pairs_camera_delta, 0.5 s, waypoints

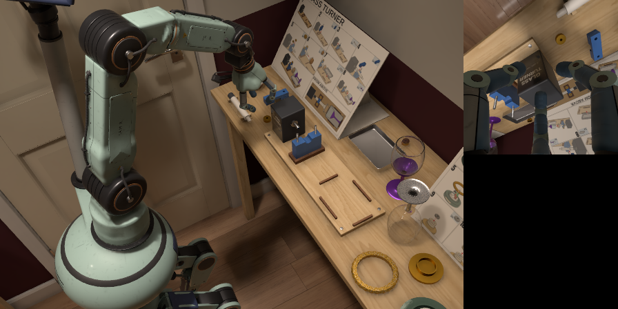R 76 -157 1366, 28 51 81, 54 -78 31, 43, tips 0 -29 147, 26 15 147, -25 15 147. Base. Camera 1101, -13 -64 -75

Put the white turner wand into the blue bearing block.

position x=-46 y=-56 z=+123 rotation rx=-0.4 ry=+9.6 rz=+27.4 grip=+1 thumb thumb_x=+0 thumb_y=+0 thumb_z=+0 index index_x=+1 index_y=+0 index_z=+0 middle middle_x=+0 middle_y=+0 middle_z=+0 | base forward=+0 left=+0 turn_left=+0.0
